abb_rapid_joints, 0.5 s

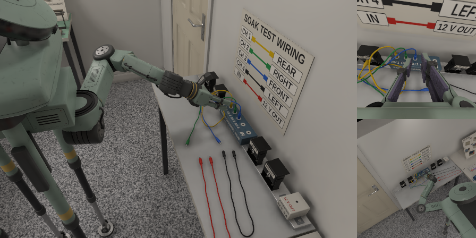R joints -79 98 75 138 -54 -69 104, 739 48 156, 84 1 -53, 7 -99 8, 22. Torso joints 576. Base. Camera 374 -657 756, 19 73 -66, 97 -26 -1
MoveAbsJ [-78.8,98.2,75.1,138.1,-53.6,-68.5,103.6], vmax, fine, tool0;
g_MoveTo 22.4;
Set_torso [575.8];
Set_base [0.0,0.0,0.0];

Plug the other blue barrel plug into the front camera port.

MoveAbsJ [-65.5,102.3,68.3,121.4,-84.7,-85.6,77.4], vmax, fine, tool0;
